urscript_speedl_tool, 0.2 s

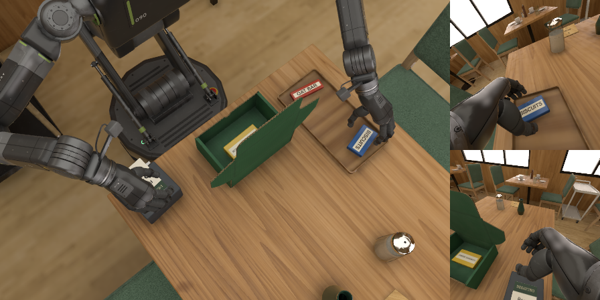R -155 928 263, 41 85 33, 63 0 -77, 33, tips 15 23 124, 21 70 125, 4 71 125, -12 71 122, -27 73 109. L 383 1084 454, -9 97 -22, -78 6 62, 70, tips 15 -4 124, 21 -89 125, 4 -89 125, -13 -89 121, -27 -88 110. Base. Camera 1891, -1 94 35, 100 1 0

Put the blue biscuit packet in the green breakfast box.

speedl(in_tool([0.000, 0.000, 0.000, 0.00, 0.00, 0.00]), a=5) # right
rq_move(167) # right
set_thumb([0.000, 0.000, 0.000]) # right
set_index([0.000, 0.000, 0.000]) # right
set_middle([0.000, 0.000, 0.000]) # right
set_ring([0.000, 0.000, 0.000]) # right
set_little([0.000, 0.000, 0.000]) # right
speedl(in_tool([0.002, -0.010, 0.008, 0.00, 0.00, 0.00]), a=5) # left
rq_move(67) # left
set_thumb([0.000, 0.000, 0.000]) # left
set_index([0.000, 0.000, 0.000]) # left
set_middle([0.000, 0.000, 0.000]) # left
set_ring([0.000, 0.000, 0.000]) # left
set_little([0.000, 0.000, 0.000]) # left
set_base([0.000, 0.000, 0.00])
